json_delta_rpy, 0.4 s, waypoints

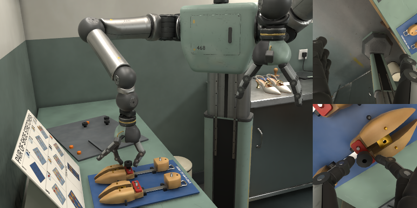R 490 -211 917, 2 -5 -100, 22 -97 6, 37, tips 0 -28 145, 23 103 129, 0 27 146, -23 99 132. L 498 256 1207, 0 0 -100, 0 -100 0, 126, tips 0 76 145, 23 -74 147, 0 -74 147, -23 -74 147. Base. Camera 1325 354 1429, -85 -45 -29, -45 89 -4

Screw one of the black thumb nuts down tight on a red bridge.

{"right": {"position": {"x": -0.2, "y": 0.3, "z": -0.5}, "rotation": {"roll": -0.4, "pitch": -0.1, "yaw": 36.2}, "grip": 0.22, "thumb": {"thumb_x": 0.0, "thumb_y": 5.5, "thumb_z": 0.0}, "index": {"index_x": 0.0, "index_y": 0.0, "index_z": 0.2}, "middle": {"middle_x": 0.0, "middle_y": -5.2, "middle_z": 0.0}, "ring": {"ring_x": 0.0, "ring_y": 3.6, "ring_z": -3.6}}, "left": {"position": {"x": 0.1, "y": 0.3, "z": 0.0}, "rotation": {"roll": 0.0, "pitch": -0.1, "yaw": 0.0}}, "base": {"forward": 0.1, "left": 0.1, "turn_left": 0.0}}
